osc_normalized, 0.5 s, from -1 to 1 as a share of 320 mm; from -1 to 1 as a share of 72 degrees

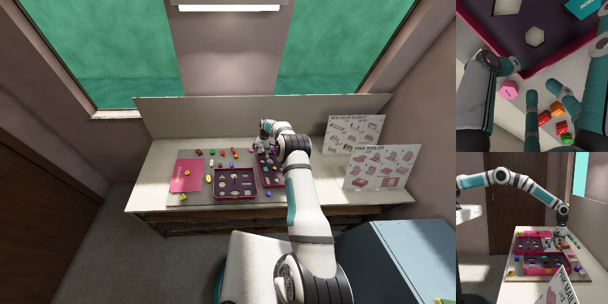R 753 118 103, 0 0 -100, -26 97 0, 40, tips 0 -28 147, 107 -34 134, 16 23 147, -17 23 147, -112 -36 130. Base. Camera 16 204 921, 64 13 -75, 20 -98 0

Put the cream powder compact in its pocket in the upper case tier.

[0.007, -0.002, -0.005, 0.000, 0.000, 0.000, 0.49, 0.000, 0.000, 0.000, 0.000, 0.000, 0.000, 0.000, 0.000, 0.000, 0.000, 0.000, 0.000, 0.000, 0.000, 0.000, 0.254, -0.070, 0.001]
